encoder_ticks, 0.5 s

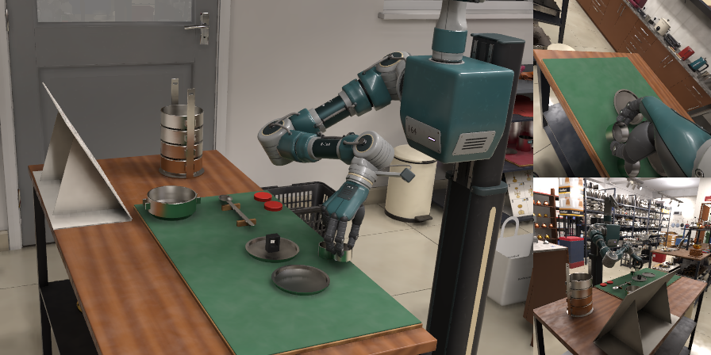R joints 57 18 -87 130 23 -96 76, 350 109 67, 1 1 -100, 91 42 1, 35, tips 15 22 124, 24 72 125, 6 73 125, -9 40 58, -21 40 53. Torso joints 655. Base. Camera 1129 1317 737, -41 -85 -34, -91 41 5
2696,2256,1055,3529,2309,955,2911,35,15,22,124,24,72,125,6,73,125,-9,40,58,-21,40,53,655,0,0,2048

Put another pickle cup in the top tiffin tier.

2768,2372,1212,3585,2477,937,2841,20,16,34,122,23,66,124,6,66,124,-10,42,56,-21,41,51,655,0,0,2048
